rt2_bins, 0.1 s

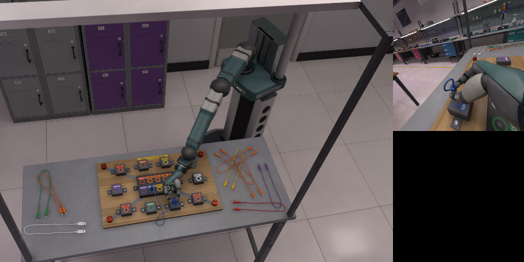R 783 447 79, 27 78 -57, 95 -30 5, 5, tips 15 33 125, 16 61 125, 7 44 64. Base. Camera 1409 1263 1846, -42 -48 -77, -83 55 10

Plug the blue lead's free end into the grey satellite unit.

0 128 128 128 117 130 133 255 128 128 128 128 128 128 128 128 128 128 128 128
